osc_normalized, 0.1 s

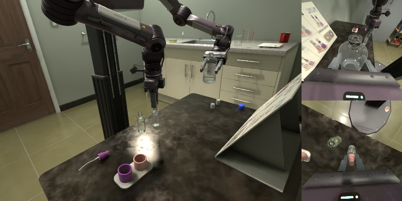R 340 -145 110, 0 -1 -100, -31 95 -1, 21. L 472 154 196, 0 -88 -47, -100 1 -1, 63. Base. Camera 727 -697 436, -54 73 -42, 82 57 -6

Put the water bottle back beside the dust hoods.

[0.000, 0.000, 0.000, 0.000, 0.000, 0.000, 0.77, 0.000, 0.000, 0.000, 0.000, 0.000, 0.000, 0.03, 0.000, 0.000, 0.000]
